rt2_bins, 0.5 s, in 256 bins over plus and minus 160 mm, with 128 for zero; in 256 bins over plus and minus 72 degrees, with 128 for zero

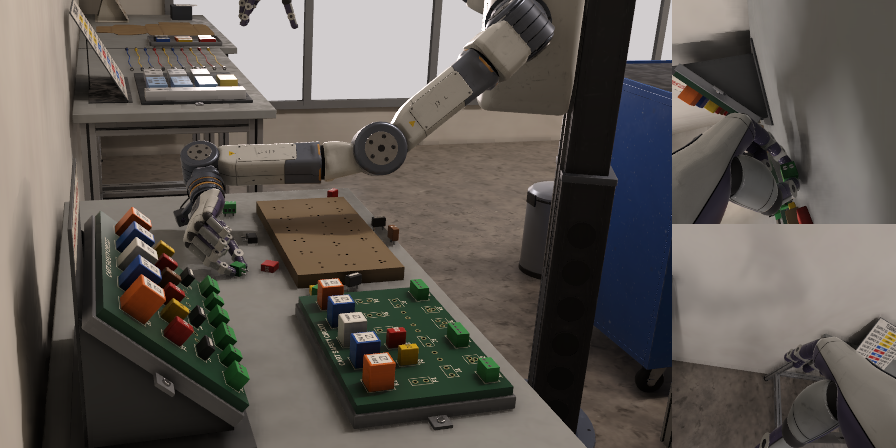R 614 -64 327, 0 0 -100, 100 0 0, 96, tips 15 -12 123, 21 106 124, 4 106 125, -13 107 122, -28 104 102. L 506 595 9, -78 31 -55, -37 -93 0, 5, tips 15 -32 124, 16 -60 125, 7 -44 70, -10 -40 62, -21 -39 56. Base. Camera 149 1815 554, 14 -93 -35, -99 -17 4

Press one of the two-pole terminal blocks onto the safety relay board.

0 128 128 128 128 128 128 0 128 128 128 128 128 128 128 128 128 128 128 128 128 128 128 108 135 167 123 116 122 255 128 128 128 128 128 128 128 128 125 128 127 126 128 128 126 128 128 128
